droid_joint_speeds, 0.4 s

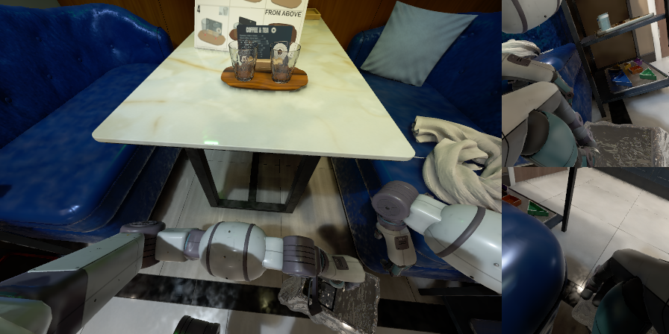R joints 91 63 -74 115 67 -106 -141, 575 -397 336, 23 -17 -96, -93 -33 -16, 62, tips 21 17 153, 30 99 155, 6 99 155. L joints 73 22 -77 119 -153 48 -158, 436 -256 330, -12 -32 -94, -40 88 -25, 0, tips 21 -47 154, 31 -63 155, 6 -60 154. Torso joints 60. Base. Camera 329 19 971, 59 16 -79, 26 -97 0

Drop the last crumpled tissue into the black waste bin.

[0.00, 0.00, 0.00, 0.00, 0.00, 0.00, 0.00, 0.47, 0.000, 0.000, 0.000, 0.000, 0.000, 0.000, 0.000, 0.000, 0.000, 0.00, 0.05, 0.01, 0.05, 0.02, 0.00, 0.00, 0.49, -0.002, 0.100, 0.006, 0.000, -0.086, 0.001, -0.001, -0.085, 0.001, 0.000, 0.000, 0.000, 0.000]
